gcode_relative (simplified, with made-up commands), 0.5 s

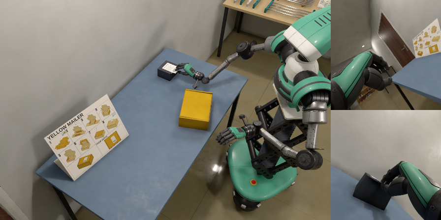R 642 -442 80, 74 -48 -46, 39 -25 89, 0, tips 16 41 124, 22 53 125, 5 54 125, -13 52 122, -27 51 109. L 439 245 160, 76 30 -57, -53 -21 -82, 22, tips 15 -29 124, 21 -65 125, 4 -65 125, -12 -66 122, -28 -67 109. Base. Camera 755 1195 1462, -1 -67 -74, -100 1 0

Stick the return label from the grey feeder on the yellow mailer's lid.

T1 G91 G1 X-12.1 Y7.9 Z41.2
T2 G91 G1 X0.0 Y0.0 Z0.0 A0.0 B0.0 C0.0 S22.1
